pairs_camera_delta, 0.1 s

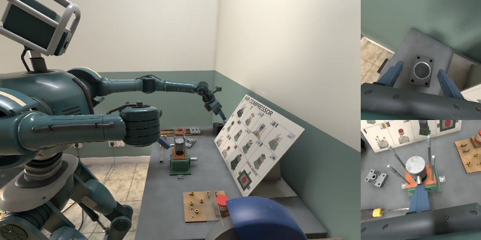R -57 107 761, 67 67 33, 8 38 -92, 0. L 233 -26 1068, 55 68 48, 32 37 -87, 78. Base. Camera 497, -1 -93 -38

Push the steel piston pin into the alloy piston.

R: position x=+5 y=-1 z=+0 | L: position x=+0 y=+0 z=+0
